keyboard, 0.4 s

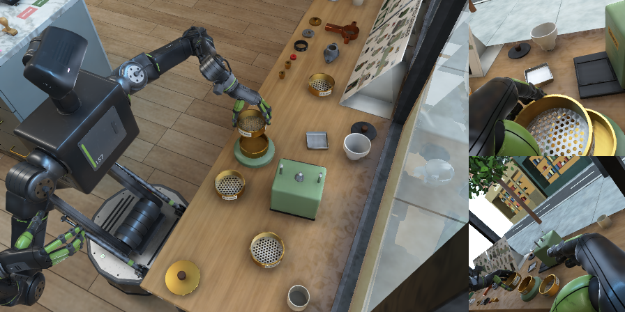R -448 795 376, 40 14 91, 92 -6 -40, 96, tips 15 -12 123, 21 106 124, 4 106 125, -13 107 122, -28 104 102. L 13 965 810, 6 94 -34, -100 6 -3, 95, tips 17 8 123, 22 -104 125, 4 -100 125, -15 -93 122, -28 -94 108. Base. Camera 1085, -4 82 57, 100 5 0

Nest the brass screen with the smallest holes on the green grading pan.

L> f8 x15
